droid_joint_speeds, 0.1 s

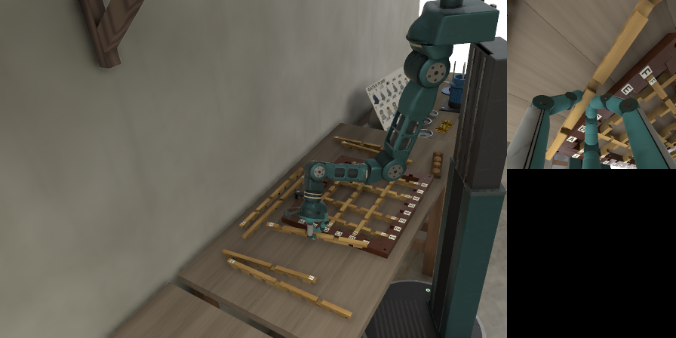R joints -16 11 95 24 -88 127, 439 125 76, -5 -18 -98, -30 -93 19, 7, tips 0 -23 153, 6 3 147, -5 3 151. Torso joints 811. Base. Camera 423 1287 1072, 15 -84 -52, -99 -10 -12

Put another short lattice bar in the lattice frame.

[-0.05, -0.09, 0.11, -0.30, -0.63, -0.98, 0.80, 0.000, 0.000, 0.000, 0.000, -0.010, -0.010, 0.000, 0.000, 0.000, 0.000, 0.000, 0.000, 0.00]
